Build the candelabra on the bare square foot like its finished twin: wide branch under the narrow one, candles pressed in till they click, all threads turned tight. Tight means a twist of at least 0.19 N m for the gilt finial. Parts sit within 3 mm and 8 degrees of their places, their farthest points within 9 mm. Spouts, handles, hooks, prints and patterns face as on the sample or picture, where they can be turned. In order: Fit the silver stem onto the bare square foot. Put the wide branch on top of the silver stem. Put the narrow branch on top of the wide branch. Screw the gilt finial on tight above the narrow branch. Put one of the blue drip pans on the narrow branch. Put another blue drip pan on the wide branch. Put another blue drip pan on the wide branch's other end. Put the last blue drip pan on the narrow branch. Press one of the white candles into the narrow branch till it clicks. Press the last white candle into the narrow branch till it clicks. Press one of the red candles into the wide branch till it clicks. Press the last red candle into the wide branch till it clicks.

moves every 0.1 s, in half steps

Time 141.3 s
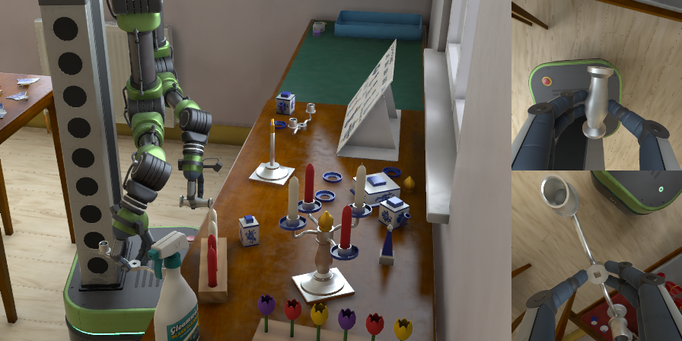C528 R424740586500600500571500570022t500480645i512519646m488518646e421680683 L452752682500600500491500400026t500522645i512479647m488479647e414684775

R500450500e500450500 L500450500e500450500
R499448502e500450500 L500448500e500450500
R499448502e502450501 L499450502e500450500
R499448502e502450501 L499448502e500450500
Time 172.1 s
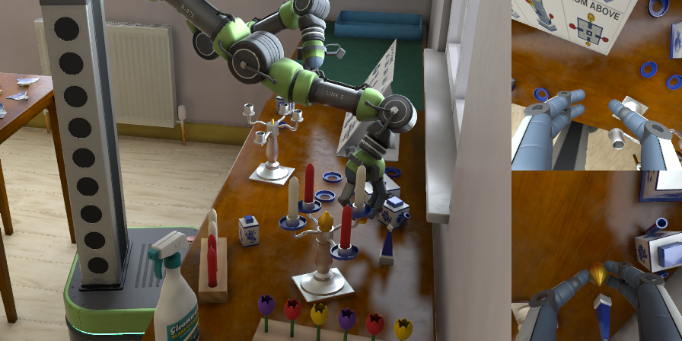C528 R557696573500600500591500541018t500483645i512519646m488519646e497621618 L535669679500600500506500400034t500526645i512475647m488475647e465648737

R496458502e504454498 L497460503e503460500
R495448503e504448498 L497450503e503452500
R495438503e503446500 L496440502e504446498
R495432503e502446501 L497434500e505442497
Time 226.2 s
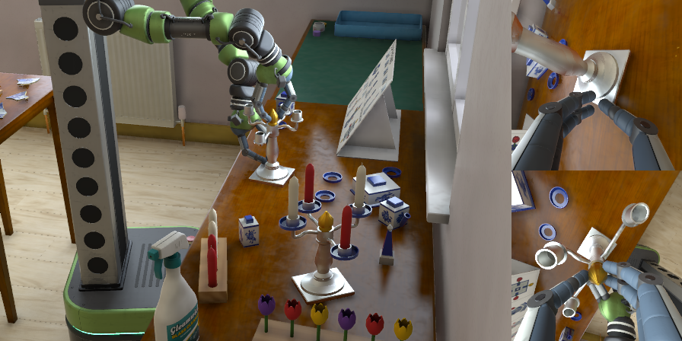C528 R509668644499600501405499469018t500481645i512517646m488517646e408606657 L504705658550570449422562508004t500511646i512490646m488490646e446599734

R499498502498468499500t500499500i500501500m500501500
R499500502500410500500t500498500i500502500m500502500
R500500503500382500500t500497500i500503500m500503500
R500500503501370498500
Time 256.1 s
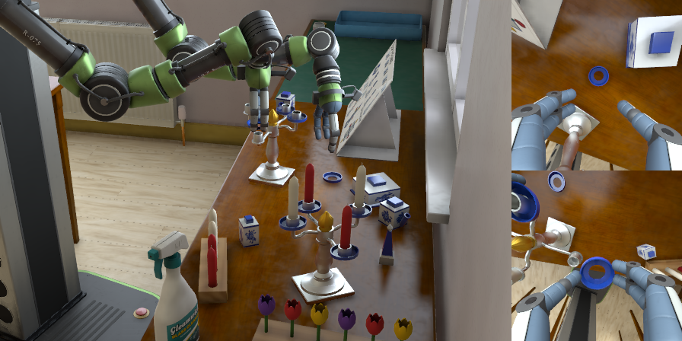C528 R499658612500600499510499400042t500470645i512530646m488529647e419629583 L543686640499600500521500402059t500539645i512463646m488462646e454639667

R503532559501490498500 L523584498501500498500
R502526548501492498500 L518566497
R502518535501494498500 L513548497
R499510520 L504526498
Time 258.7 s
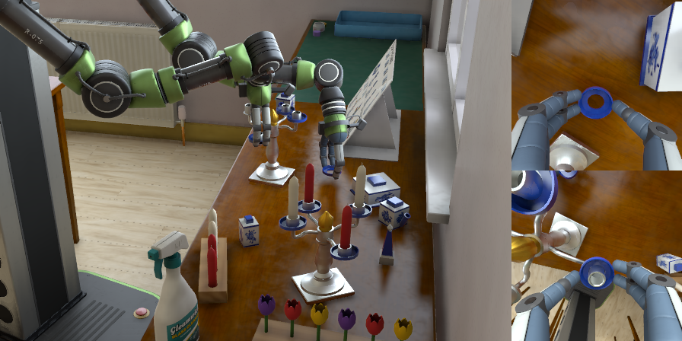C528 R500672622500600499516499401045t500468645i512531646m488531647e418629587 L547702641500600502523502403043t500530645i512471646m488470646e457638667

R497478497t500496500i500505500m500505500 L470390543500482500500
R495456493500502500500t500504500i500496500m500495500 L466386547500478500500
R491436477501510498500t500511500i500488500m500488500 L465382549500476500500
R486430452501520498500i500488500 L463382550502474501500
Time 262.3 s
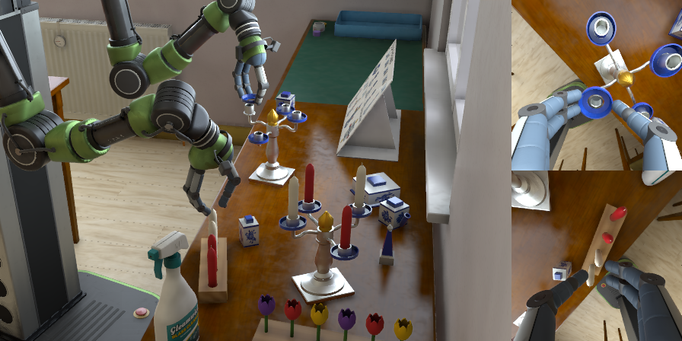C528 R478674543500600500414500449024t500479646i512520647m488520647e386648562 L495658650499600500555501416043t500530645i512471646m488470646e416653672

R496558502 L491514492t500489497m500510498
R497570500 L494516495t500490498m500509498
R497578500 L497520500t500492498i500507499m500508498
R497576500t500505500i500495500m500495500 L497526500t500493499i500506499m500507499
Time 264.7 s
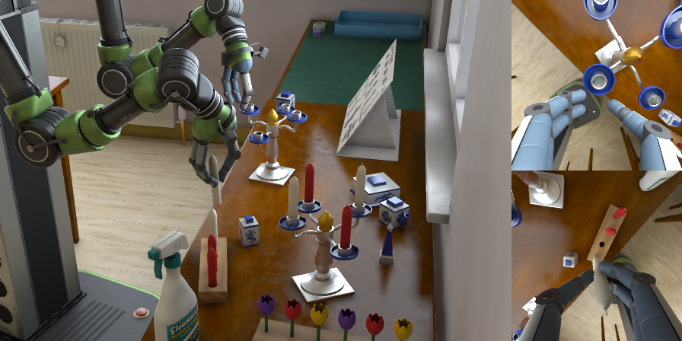C528 R479660547500600500416500447003t500490645i512511646m488511646e394645562 L487660646500600502549501413030t500524645i512476646m488477646e406653673

R535424589500478500500t500513494i500488495m500488495 L443520424497532500500t500499500i500501500m500501500
R543446601502476501500m500489495 L467522421497530500500t500491498i500507499m500507499
R548468611502476501500 L489518431497524500500t500502502i500500501m500500501
R550482615500476500500t500513495 L499512448499516502500t500496499i500504499m500504499
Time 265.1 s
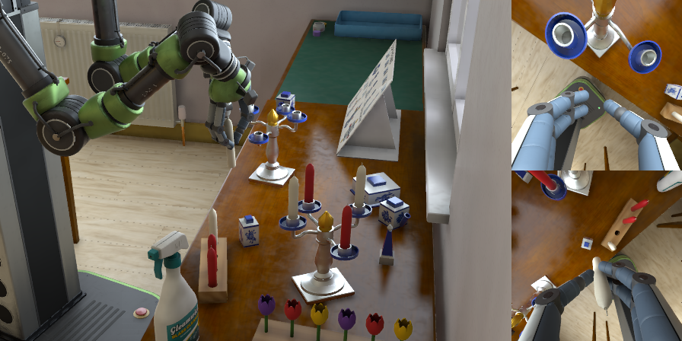C528 R486647563500600500423500436004t500490644i512511646m488511646e404640566 L477664633500600501532501405021t500518644i512481646m488481646e403653674

R548492618500476500500 L502506470t500503501i500499501m500498501
R546496617501476498500 L497502487500504500500
R546498617501476498500t500515493i500487494m500487494 L497500497498502499500t500503501m500498501
R546498617501478498500t500517491i500485493m500485493 L497498500
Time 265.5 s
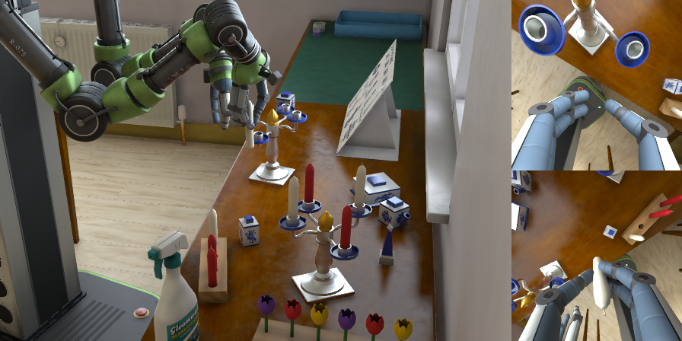C528 R497646587499600500435499424004t500490645i512511646m488511646e412635574 L478665627500600501527501404023t500520645i512480646m488480647e405653673

R549498616501478498500t500519490i500483492m500484492
R549498616501480498500
R549498616501480498500t500518491
R546498617501482498500
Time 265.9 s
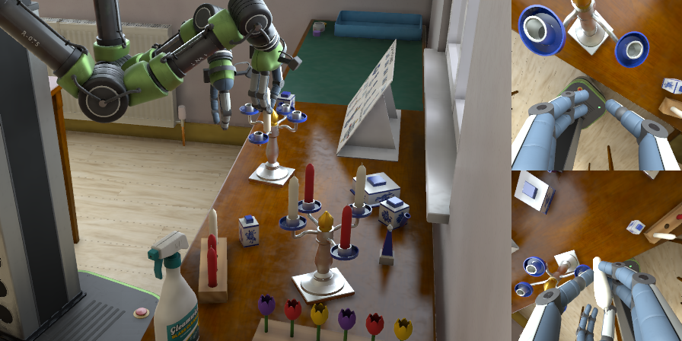C528 R506646608499600500446499416003t500490644i512511646m488511646e420628582 L478665627500600500526500404024t500521645i512480647m488480647e404653673

R546498617501482498500
R546498614501484498500
R542498605501486498500
R538498594501488498500
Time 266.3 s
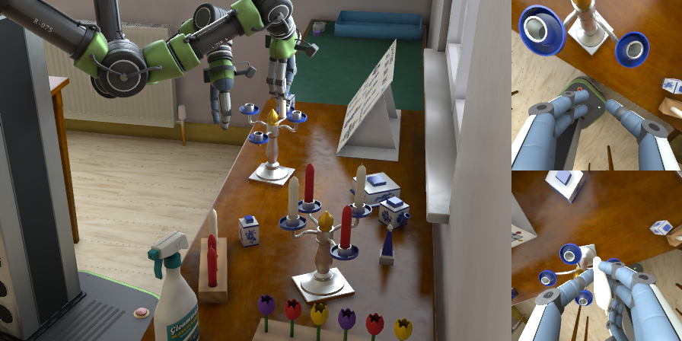C528 R514646626499600500454499411003t500490644i512511646m488511646e428618592 L478665627500600500526500404024t500521645i512480647m488480647e404653673

R529496574501490498500
R520496554501492498500
R510496529
Rt500512495i500488495m500488495
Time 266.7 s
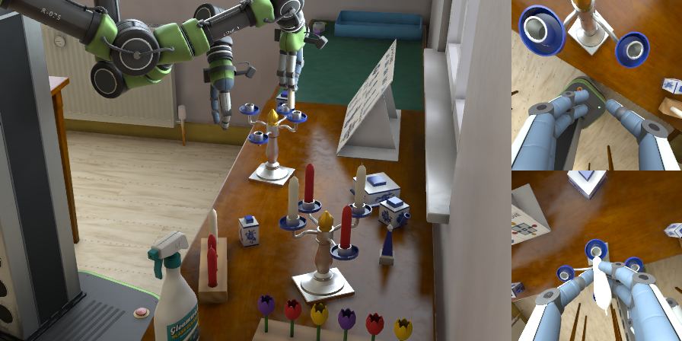C528 R520646640499600500460500408003t500490644i512511646m488511646e433610598 L478665627500600500526500404024t500521645i512480647m488480647e404653673

R499498502
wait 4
R497498497
hold
hold
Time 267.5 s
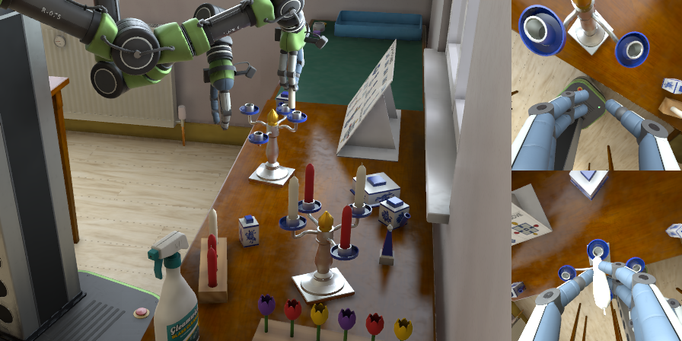C528 R520646640500600500460500408004t500490645i512511646m488511646e433610598 L478665627500600500526500404024t500521645i512480647m488480647e404653673

R497496497
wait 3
R508504494497500500500
R519508490493500502500
R519512490493500502500
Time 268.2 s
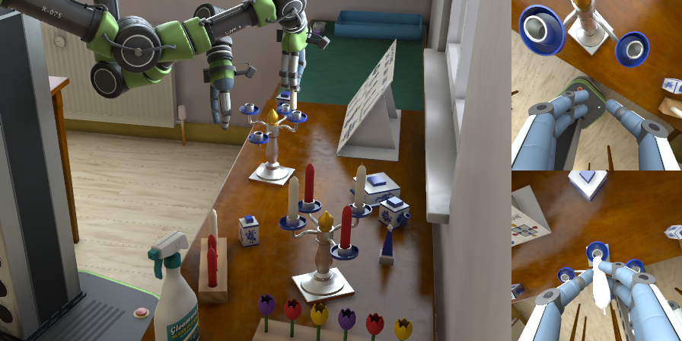C528 R522647639499600498460498408004t500490645i512511646m488511646e434607598 L478665627500600500526500404024t500521645i512480647m488480647e404653673

R511512493494500501500
R503516497
R498518499
R497524500
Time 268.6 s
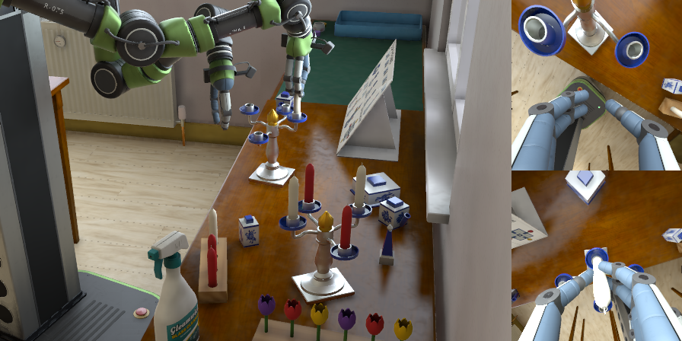C528 R524650638499600496460496409004t500490645i512511646m488511646e435605598 L478665627500600500526500404024t500521645i512480647m488480647e404653673

R496530499
R496530499
R497526497
Rt500514493i500486494m500487494
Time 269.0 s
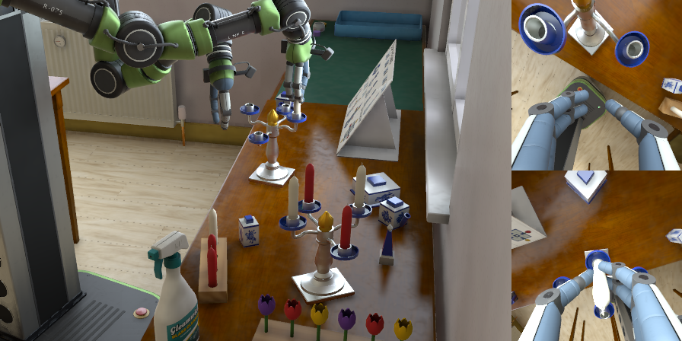C528 R524653639499600496460496409003t500490645i512511646m488510646e435606598 L478665627500600500526500404024t500521645i512480647m488480647e404653673

R495522496t500516492i500485493m500485493
R497520497t500519490i500484493
hold
hold
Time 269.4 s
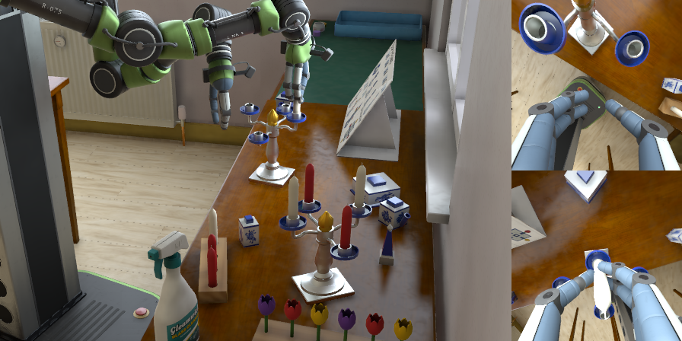C528 R523654639499600496460496408002t500491644i512510646m488511645e435605599 L478665627500600500526500404024t500521645i512480647m488480647e405653673

R497508497t500514494i500488496m500488496
R496500499500500500500t500505498i500496499m500496499
R497500497t500499500i500501500m500501500
R497498497t500498500i500502500m500502500
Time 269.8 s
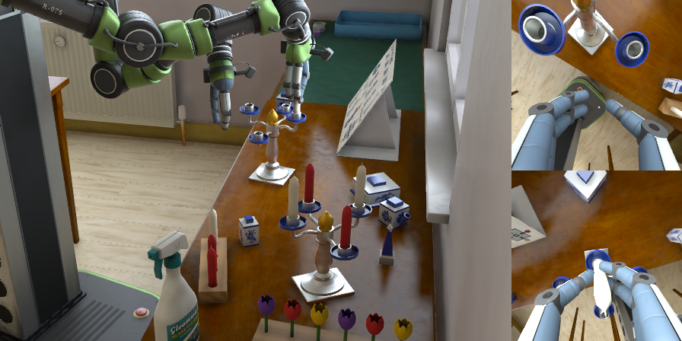C528 R523653639499600496460496409005t500490644i512512646m488512646e435606599 L478665627500600500526500404024t500521645i512480647m488480647e405653673

R495486496t500497500i500502500m500503500
R495470496t500496500i500503500m500504500
R495454496t500487500i500512499m500513500
R498448493t500488501i500512500m500512500
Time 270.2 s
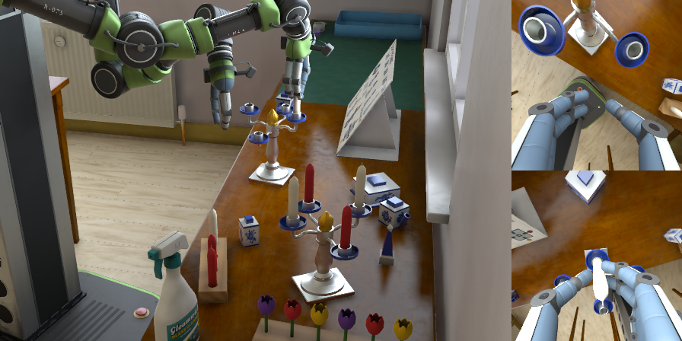C528 R523649638499600496460496408016t500484644i512516646m488517646e435606598 L478665627500600500526500404024t500521645i512480647m488480647e404653673

R508450481500500497500i500509500m500508500
R521456463499500494500t500499501i500501501m500501501
R528472429495498493500t500507498i500494499m500494499
R525494401493500496500t500503500i500497500m500498500
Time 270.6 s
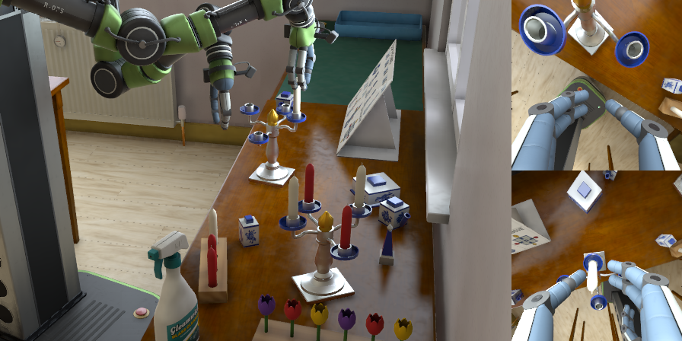C528 R527642632502600495460496408028t500477645i512523646m488523646e437604596 L478665628500600500526500404024t500521645i512480647m488480647e404653673

R516514378488500498500t500504499i500497499m500497499
R505526372486502498500t500510497i500492498m500492498
R495532371483506496500t500501500i500499500m500499500
R486534374481510492500t500507498i500494499m500494499
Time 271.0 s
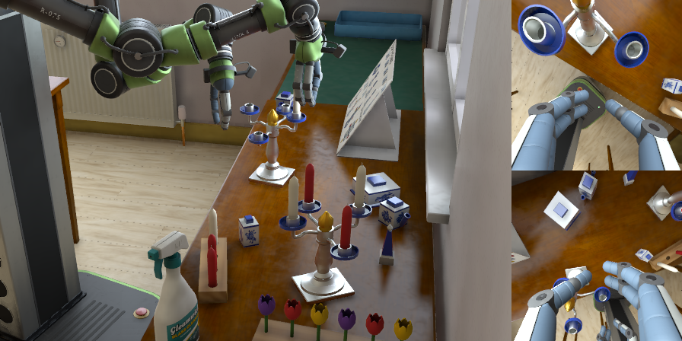C528 R529646610503599487459490410014t500485643i512517645m488517645e436608587 L478665627500600500526500404024t500521645i512480647m488480647e404653673

R476538376479514488500t500494503i500504502m500503502
R467540377479518485500t500494502 L497500497
R459542380478524482500i500504501 L497502479500506500500
R452542382480530481500 L497504456500512500500
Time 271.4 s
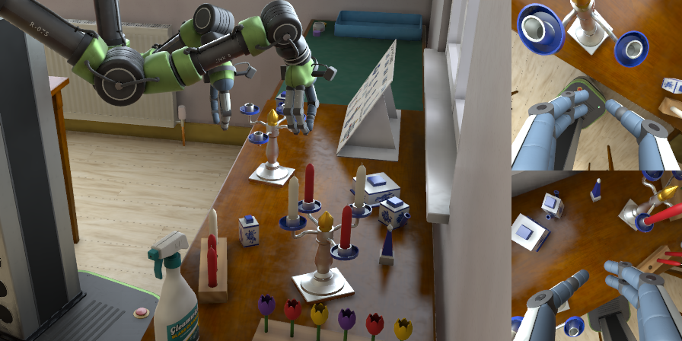C528 R524653587510596474448483416023t500480645i512520647m488520647e427622580 L478665627500600500526500403024t500521645i512480647m488480647e405653673

R447542383483534480500t500499500 L496506427500518500500
R443540385484536482500 L496508405500524500500
R440536385489538485500 L497510388500526500500
R436534387495540491500 L496512380500528500500
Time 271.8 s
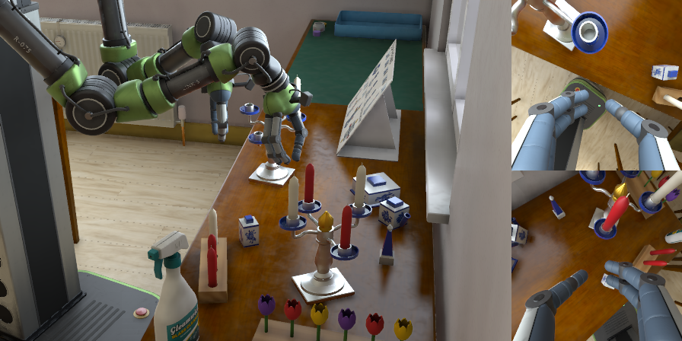C528 R515660566513592463429482432024t500479645i512520646m488520647e413635574 L477667611500600501512501401024t500521645i512480647m488480647e412653669

R433530387503538497500 L497514375498526499500
R431526386509534502500 L496514374498524499500
R427522387516530506500 L496512374498522499500
R423520389525526508500 L496512374499522502500
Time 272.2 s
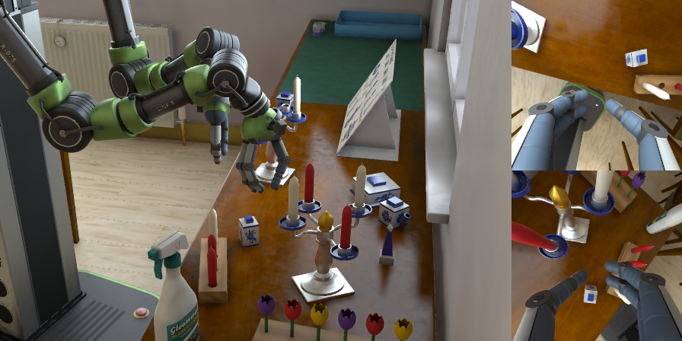C528 R502665546505593465416485448024t500479645i512520646m488520647e404640567 L477669588500600501497501400024t500521645i512480647m488480647e420651659

R419520391532522506500 L496512374499520502500
R419522394537518505500 L496512377497518500500
R422524403537518502500 L494512386498516499500
R427522416534516500500 L496510398498514499500
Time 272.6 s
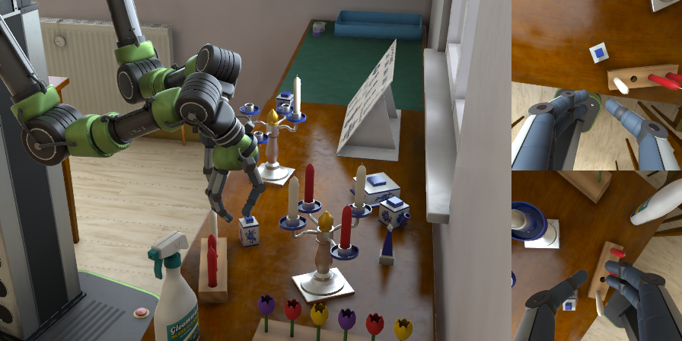C528 R488670527499599486410493457024t500479645i512520646m488520647e397643558 L476672566500600501485501401024t500521645i512480647m488480647e428646646

R442520439527514499500 L497506419498510499500
R458514457520512498500 L498504443497506500500
R477510478 L499502470
hold
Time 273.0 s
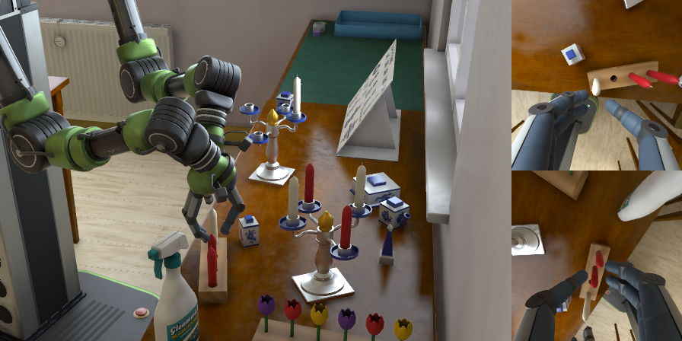C528 R480673518500600499407500463024t500479645i512520646m488520647e392644553 L476673554500600501480501402024t500521645i512480647m488480647e431643638

L500498500
hold
hold
hold
hold
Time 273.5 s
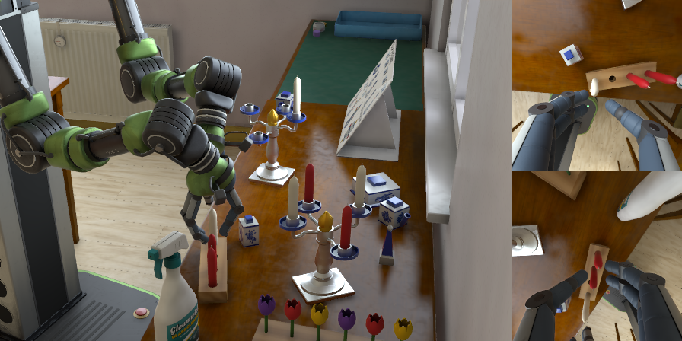C528 R479673517500600500407500464024t500479645i512520646m488520647e392644553 L476673553500600500480500402024t500521645i512480647m488480647e431643638

R499498504 L499500504
R501498506
hold
L500498503
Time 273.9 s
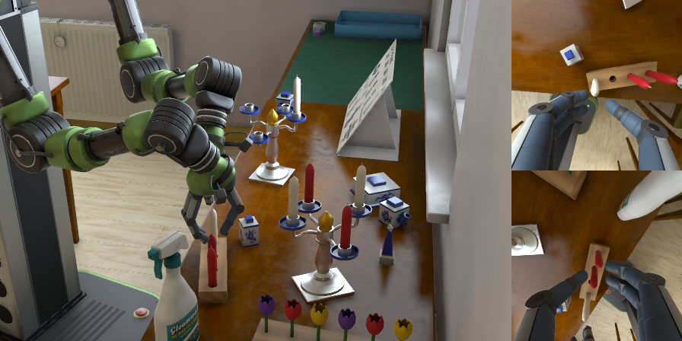C528 R479673518500600500407500464024t500479645i512520646m488520647e392644553 L476673554500600500480500402024t500521645i512480647m488480647e431643638

hold
hold
R496514505 L499516502
R494532508 L496534502
R494556508 L496558502
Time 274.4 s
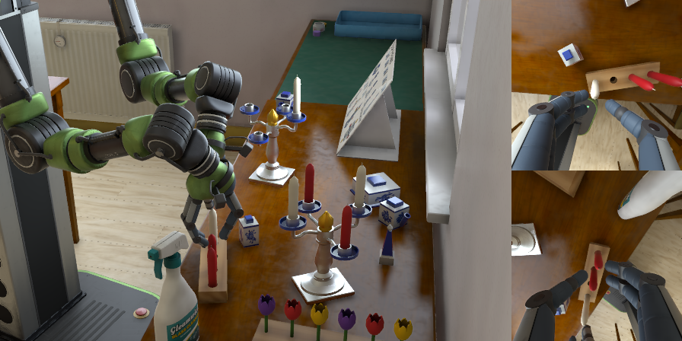C528 R479677518500600500407500464024t500479645i512520646m488520647e391645554 L476677554500600500480500402024t500521645i512480647m488480647e430643638

R496570505 L497570503
R497578503 L499576502
R497576503t500504500i500496500m500495500 L499574502t500496500i500504500m500504500
R499562502t500505500i500495500 L499562502i500505500m500505500
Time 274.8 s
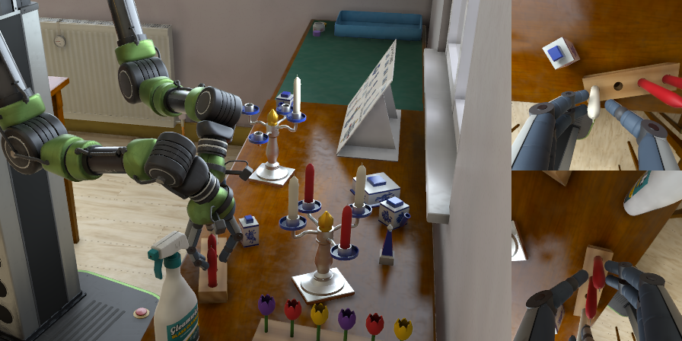C528 R479691519500600500407500464021t500480645i512519646m488518647e388646555 L476691554500600500480500402021t500519645i512482647m488481647e429644640

R499546502m500494500 L497546503t500496500i500505500m500505500
R499524502t500505500i500495500m500494500 L497524503t500496500i500505500m500505500
R497510503t500505500i500495500m500494500 L499510502t500496500i500505500m500505500
R499500502t500505500i500495500m500494500 Lt500496500i500505500m500505500
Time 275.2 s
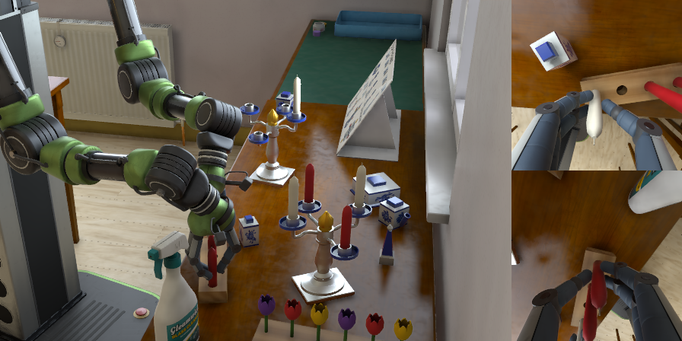C528 R478696519500600500407500464009t500486645i512513647m488512647e387646556 L476696554500600500480500402010t500515645i512487647m488487647e428645641

Rt500505500i500495500m500494500 Lt500496500i500505500m500505500
Rt500503499i500498499m500497499 Lt500499500i500501500m500501500
Rt500511495i500492497m500491496 Lt500492496i500506497m500506497
Rt500518490i500486493m500486492 Lt500485492i500512494m500512494
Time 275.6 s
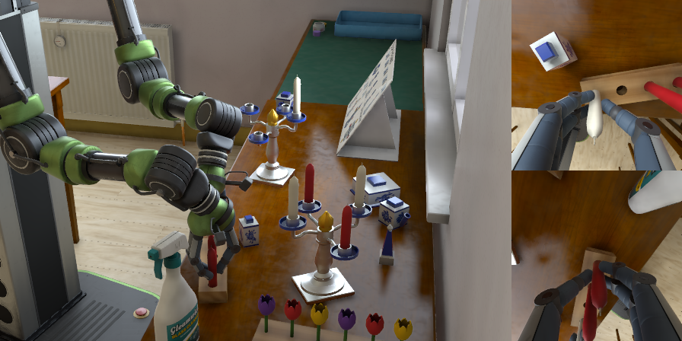C528 R478696519500600500407500464005t500488645i512512647m488510647e387646556 L476696554500600500480500402007t500513645i512489647m488489647e428644641

R499496502t500520489i500484493m500484492 L500496503t500480489i500516492m500517492
R499476502i500484493m500483492 L499478502t500481491i500515493m500516493
R497454503 L499456504
R489426507 L500430516500498500500
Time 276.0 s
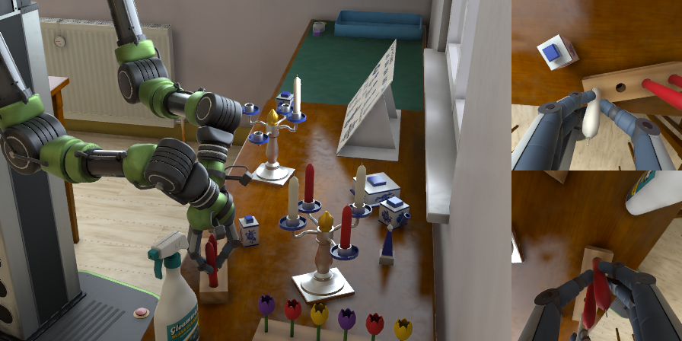C528 R478691519500600500407500464003t500490644i512511646m488509646e388646556 L476691554500600500480500402004t500511644i512490646m488489646e429644641

R476410514 L504414532500494500500
R447418529 L506406555500490500500
R419440544500498500500 L509406573500486500500
R399466562502496501500 L512408583500482500500
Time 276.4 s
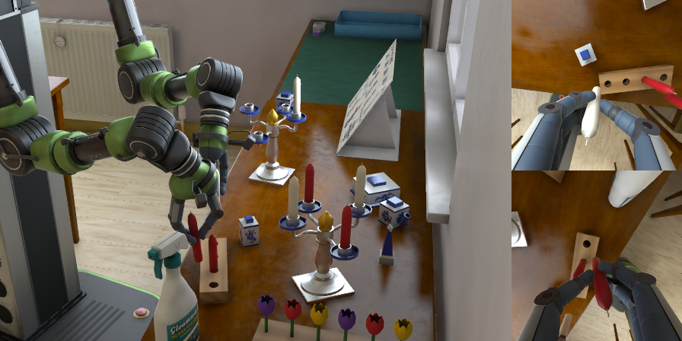C528 R468678524501600499407500463003t500490644i512511646m488509646e382648559 L478675564500600500487500401004t500511644i512490646m488489646e428646644

R397484573502492501500 L514408587501480498500
R409496588502486501500 L513412591503478500500
R424500601500480500500 L513416594502476501500
R444504614500474500500 L515424598502474501500
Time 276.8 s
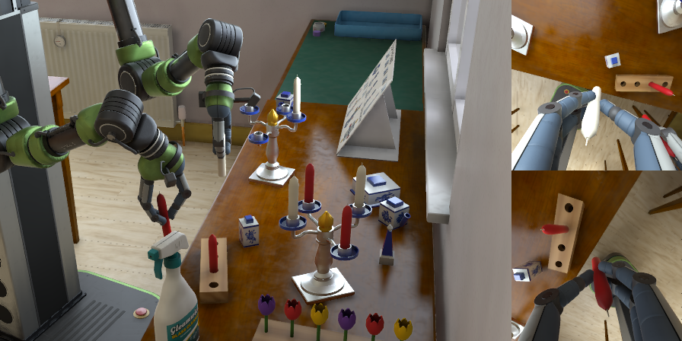C528 R453677540501600500411501455003t500490644i512511646m488509646e367652568 L480659580500600500501500400004t500511644i512490646m488489646e428647650

R458510619502470501500 L517432605500474500500
R473528605502472501500 L517442611501472498500
R482546584502476501500 L518452616502468501500
R489554554 L518464619502466501500
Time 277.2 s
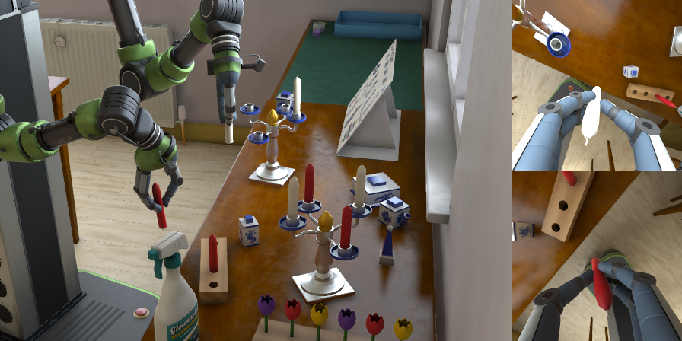C528 R448682558500600500420500441003t500490644i512511646m488509646e357653574 L484649600500600499519499402004t500511644i512490646m488489646e427649656

R494550526500492500500 L518472622502464501500
R498532509 L517482623503462500500
L518488625503460500500
R499502502501500498500 L518494625503458500500
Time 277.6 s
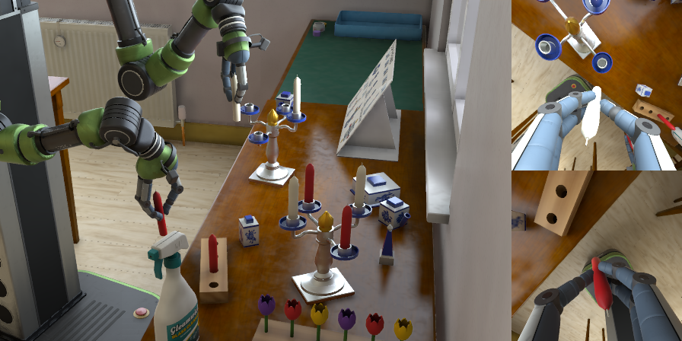C528 R448688560500600500421500439003t500490644i512511646m488509646e354653575 L487646621500600500541500409004t500511644i512490646m488489646e425651663

L518498622502458501500
L517500613502462501500
L515500601501466498500
L512498580501472498500
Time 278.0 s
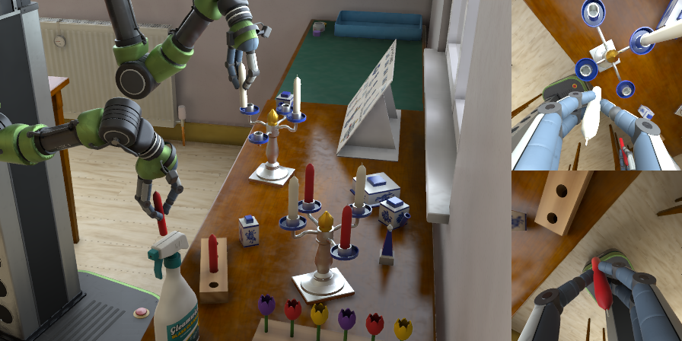C528 R448688560500600500421501439003t500490644i512511646m488509646e354653575 L491646641500600500561500421004t500511644i512490646m488489646e422652669

L507498558501480498500
L503500534502488501500
hold
hold
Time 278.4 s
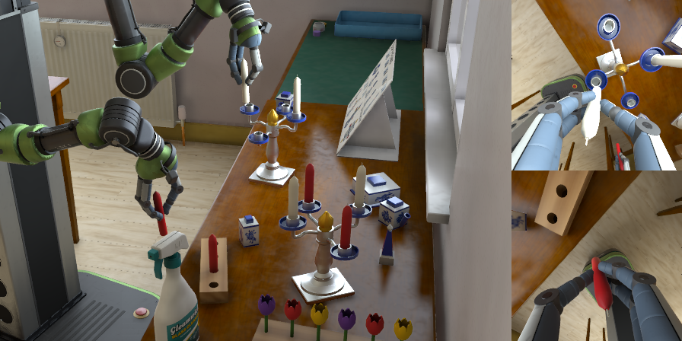C528 R448688560500600500421501439003t500490644i512511646m488509646e354653575 L491646647500600500567500426004t500511644i512490646m488489646e421652670

L497498500501500498500
hold
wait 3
R497500500 L498498499
hold
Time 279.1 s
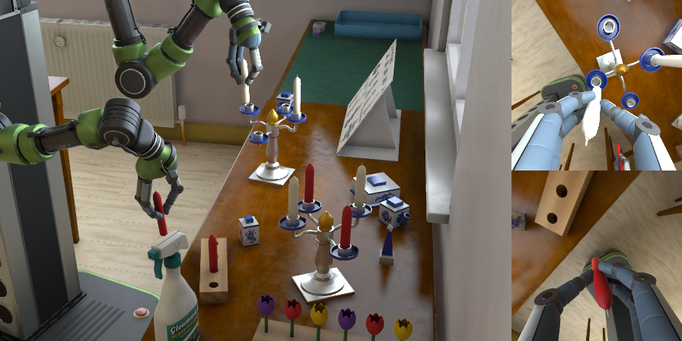C528 R448688560500600500421501439003t500490644i512511646m488509646e354653575 L491646647500600500567500426004t500511644i512490646m488489646e420652670

hold
R498498499
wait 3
L505504504505500504500
L511508509506500508500
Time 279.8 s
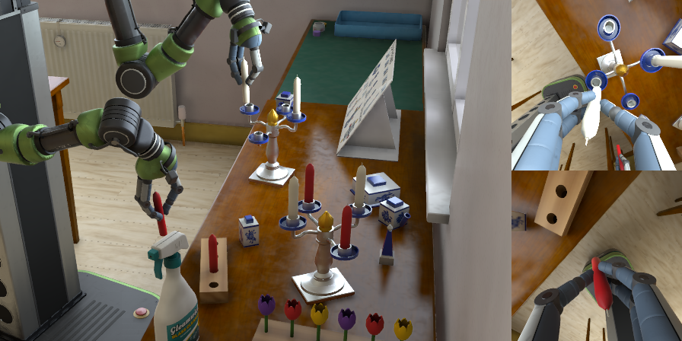C528 R448688560501600500421501439003t500490644i512511646m488509646e354653575 L492646647499600502567502426004t500511644i512490646m488489646e421652670

L514510512508500509500
L512510510506500508500
L508512506
L500512503
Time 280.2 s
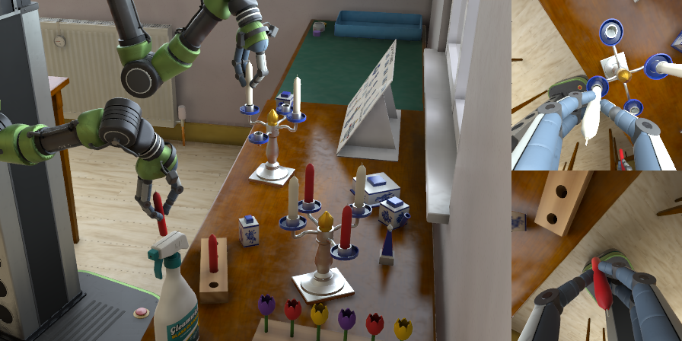C528 R448688560500600500421501439003t500490644i512511646m488509646e354653575 L494648649494600505567508426004t500511644i512490646m488489646e424651669

L499516502
L497522500
L497528500
L497530500
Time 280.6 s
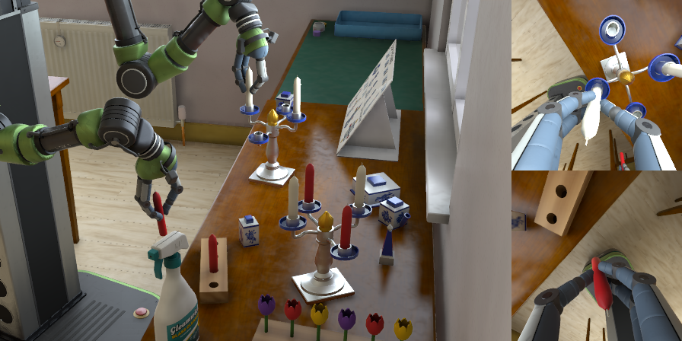C528 R448688560500600500421501439003t500490644i512511646m488509646e354653575 L494653649494600505567508426004t500511644i512490646m488489646e421652670

L497528500
L497522500
L499522502
L499520502
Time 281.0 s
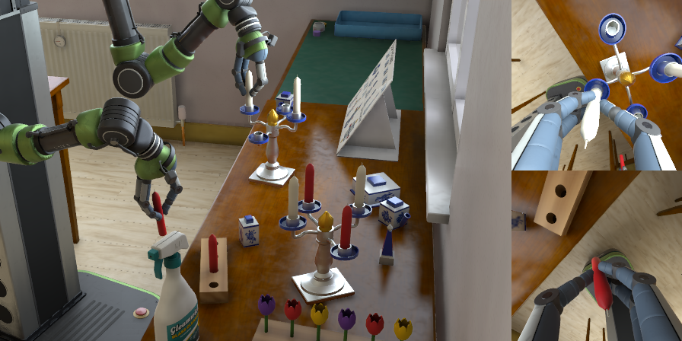C528 R447688560501600500421501439003t500490644i512511646m488509646e354653575 L494654649495600505567507426003t500510643i512490645m488489646e420652670

hold
hold
L497510500t500487494i500512495m500513495
L497502500500500500500t500498499i500502499m500502498
L497502500t500511502i500490501m500490500
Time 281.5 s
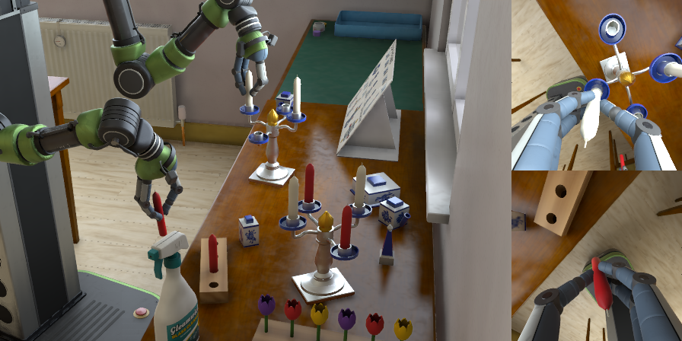C528 R448688560501600500421501439003t500490644i512511646m488509646e354653575 L494654649495600506567507426006t500511643i512489646m488488646e420652670

L497500500t500515502i500486501m500487500
L497486500t500516502i500485501m500486501
L496468502t500509501i500488501
L495456503t500503501i500496501m500497501
